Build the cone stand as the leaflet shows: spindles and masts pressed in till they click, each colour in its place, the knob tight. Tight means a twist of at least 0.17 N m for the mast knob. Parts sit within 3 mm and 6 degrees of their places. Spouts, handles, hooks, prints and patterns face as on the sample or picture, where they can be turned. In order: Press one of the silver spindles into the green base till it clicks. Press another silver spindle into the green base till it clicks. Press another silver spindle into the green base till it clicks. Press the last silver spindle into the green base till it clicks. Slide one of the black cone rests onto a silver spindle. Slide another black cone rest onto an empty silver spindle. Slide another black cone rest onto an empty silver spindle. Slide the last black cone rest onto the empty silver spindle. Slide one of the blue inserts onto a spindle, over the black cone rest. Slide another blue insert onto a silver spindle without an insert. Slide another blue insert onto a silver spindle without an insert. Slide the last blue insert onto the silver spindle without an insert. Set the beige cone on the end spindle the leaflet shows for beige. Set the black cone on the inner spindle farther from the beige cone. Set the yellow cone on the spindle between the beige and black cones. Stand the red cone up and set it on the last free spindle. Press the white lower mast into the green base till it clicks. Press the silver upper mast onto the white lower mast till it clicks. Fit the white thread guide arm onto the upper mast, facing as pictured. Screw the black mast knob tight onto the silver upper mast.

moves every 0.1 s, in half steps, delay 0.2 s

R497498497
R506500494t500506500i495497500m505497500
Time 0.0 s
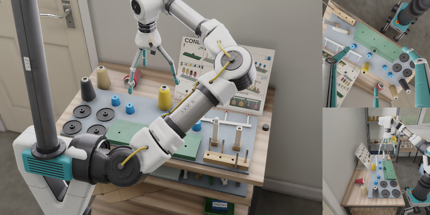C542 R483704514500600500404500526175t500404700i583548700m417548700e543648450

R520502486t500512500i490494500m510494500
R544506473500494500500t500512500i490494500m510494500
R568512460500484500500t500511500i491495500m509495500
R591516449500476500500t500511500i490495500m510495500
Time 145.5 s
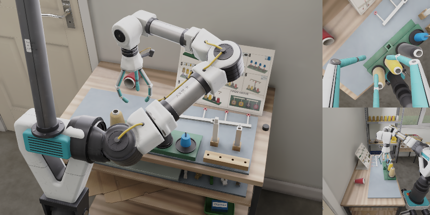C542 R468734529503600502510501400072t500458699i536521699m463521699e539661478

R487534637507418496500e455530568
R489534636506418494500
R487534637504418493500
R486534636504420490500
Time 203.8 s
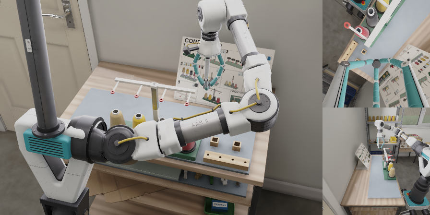C542 R529711515500600500513500599021t500483699i516508699m486508699e557668438

R378416497499456501500t500510497i486490494m512494495
R380416496500456500500i485490494m513493495e466444554
R383422496500456500500t500511497e462442552
R387432494500456500500e462448549
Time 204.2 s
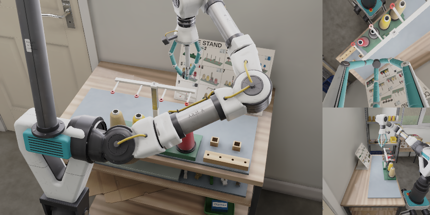C542 R510698515500600500489500599020t500484699i516508699m487508699e552659447

R391458496499460501500t500511496i484490494e466460545
R402492496499468501500
R431540499499480501500
R460576497
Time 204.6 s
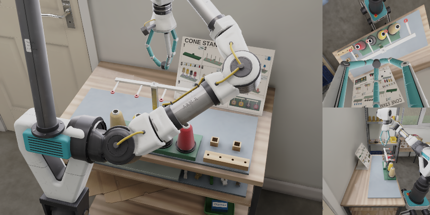C542 R492688514501600500466500594020t500484699i516508699m487508699e546651455

R483586497e523540497
R494572497501498501500e521534490
R497542497
hold
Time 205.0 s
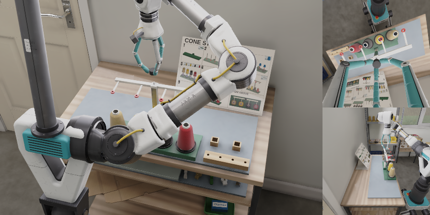C542 R486699514500600499460501592020t500484699i516508699m487508699e547655457

hold
hold
hold
R499506499
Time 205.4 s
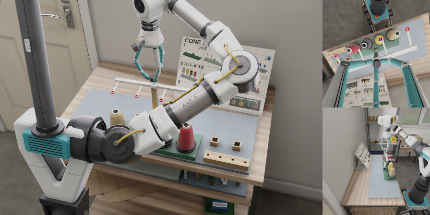C542 R486703514500600500459500591020t500484699i516508699m487508699e548656456

R500514500
R501518499
R499518499
R499516499
R496514499
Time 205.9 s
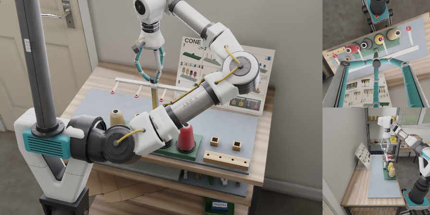C542 R486705514500600500459500591020t500484699i516508699m487508699e549657456

hold
hold
Rt501510497i484489493
R497498497
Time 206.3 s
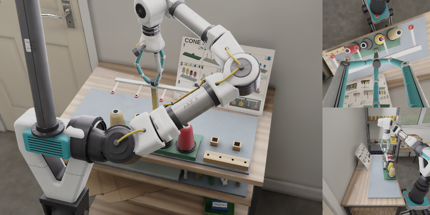C542 R486708514500600500460500591020t500484698i515509699m486508699e549658456

Rt501511497i483488493m515493495
Rt501511497
R497498497500512500500t501511497m515493494
R497498497500536500500t501511497m515492494
R497498497500568500500e500492489
R496498496500600500500
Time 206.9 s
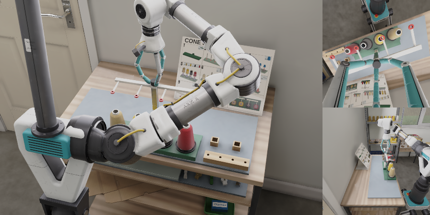C542 R486708514500600500465500594020t500484699i515508699m486508699e549658456

R496498496500624500500e497482483
R496498496500636500500
R494498497500640500500e496480482
R494498497500642500500
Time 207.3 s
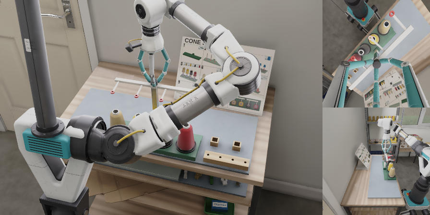C542 R486708514500600500524500597020t500484699i516508699m486508699e548655454

R494498497501644499500e497480480
R496498499501644499500
R496498499501644499500e493476482
R496498499500644500500
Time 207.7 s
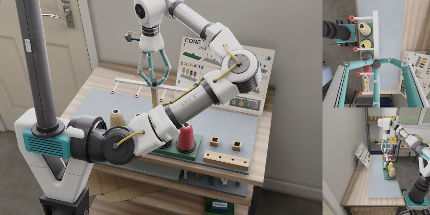C542 R486708514500600500586500551020t500484699i516508699m487508699e547651452

R496498499500644500500e490474482
R496498499500644500500e499492490
R496498499500642500500
R496498499500642500500
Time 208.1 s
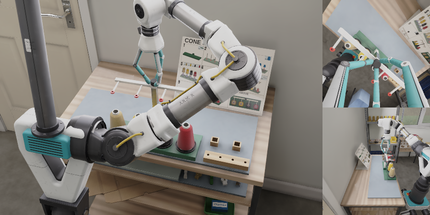C542 R486708514500600500597500475020t500484699i516508699m487508699e545647450

R497498500501644499500e503502497
R497498500501644499500t501512497i481490493
R497498500501644499500e506510503
R497498500500644500500
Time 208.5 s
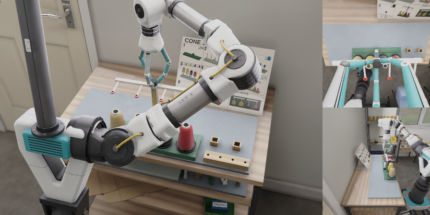C542 R486708515500600500551500414020t500484699i516508699m487508699e545647450

R497498500500644500500e504508501
R499498499500644500500
R499498499500644500500e503504497
R499498499500642500500e506510500
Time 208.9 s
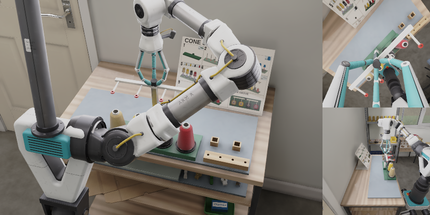C542 R486708515500600500474500403020t500484699i516508699m487508699e545647450

R499498499500642500500
R500498497500644500500e507508496
R500498497500644500500e507508496
R499498496500644500500
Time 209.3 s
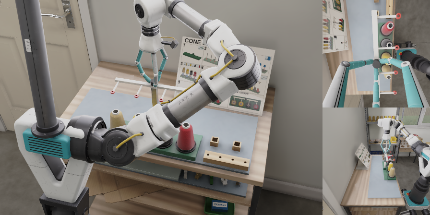C542 R486708515500600500413500450020t500484699i515508699m486507699e545647450

R499500496500644500500e503504497
R497498497500644500500
R497498497500620500500
R497498497500578500500
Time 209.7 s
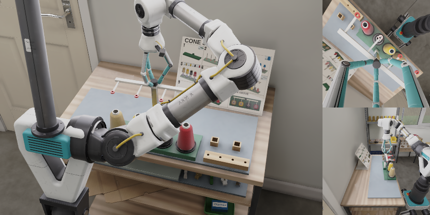C542 R486708515500600500404500527020t500484699i515509699m486508699e545646449

hold
hold
hold
hold
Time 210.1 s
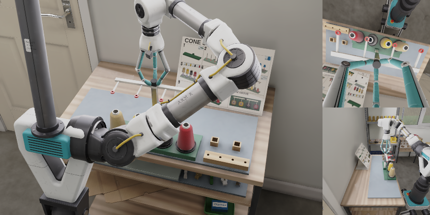C542 R486708515500600499418500557020t500484699i515509699m486508699e545645449

Rt501509497i487491495m511495496
Rt500503499i495497498m504498499
Rt500499500i501500500m499500500
R494498497500496500500t500499500i501501500m499500500
R494498497500474500500t500498500i502501500m499501500
R494498497500444500500t500498500i502501500m499501500
R496498499500408500500t500496500i503501500m497502500
R496498499500384500500
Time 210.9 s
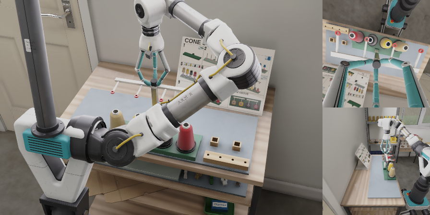C542 R486708514500600499414500552025t500482699i517510699m483508699e545646449

R496498499500368500500t500498500m499502499
R499498499500362500500t500499500m500501500e514532511
R499498499500358500500m500501500
R499496499500358500500t500499500
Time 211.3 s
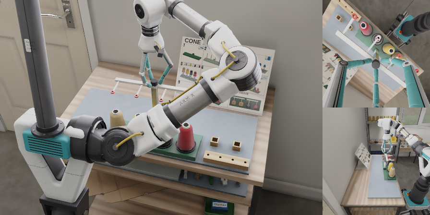C542 R486708514500600500400500492031t500478699i519511699m481511699e547651452

R496496499500358500500e510526510
R496498499500358500500
R496498499500358500500
R497498497500358500500e510528510
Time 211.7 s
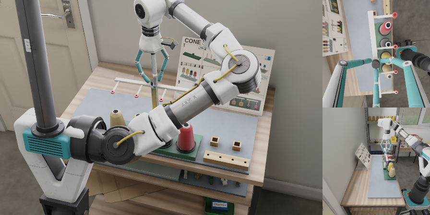C542 R486708514500600500435500424032t500477699i519511699m481511699e548654454

R499498499500358500500m499500500
R499498499500358500500e507522507
R499498499500358500500i501500500
R497498500500358500500
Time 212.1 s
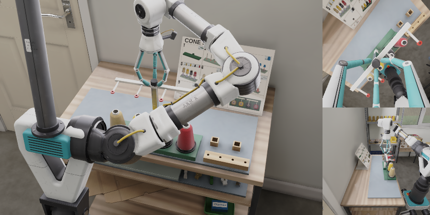C542 R486708514500600500507500400032t500477699i519511699m480511699e549658456

R496498499500358500500e506524511
R496498499500358500500
R496496499500358500500
R497498497500358500500e506524508
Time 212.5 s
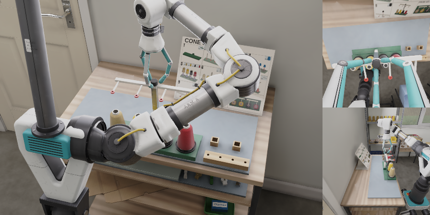C542 R486708514500600500575500434033t500477699i520511699m480511699e549661459

R499498499500358500500
R497498497500358500500e506518503
R496498499500358500500e501504499
R496498499500358500500
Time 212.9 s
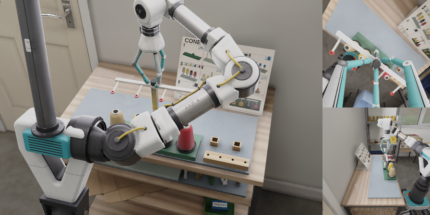C542 R486708514500600500600500507033t500477699i520511699m480511699e550664461

R496496499500358500500e504512501
R499498499500358500500e504504493
R499498499500358500500
R499498499500358500500e504506496
